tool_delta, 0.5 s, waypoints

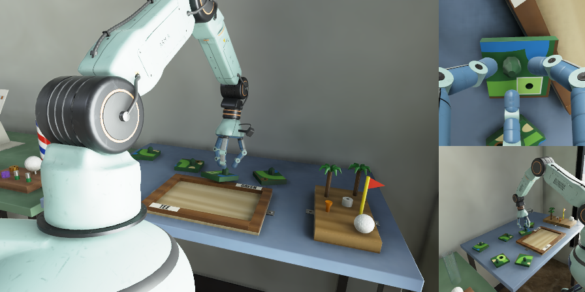R 36 345 935, -7 97 -21, -98 -11 -19, 37, tips 0 -26 146, 23 14 146, -24 14 146. Base. Camera 410, 1 29 96, 100 -4 0

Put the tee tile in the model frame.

R500500517500500500485t500507500i493496500m507496500 B500500500
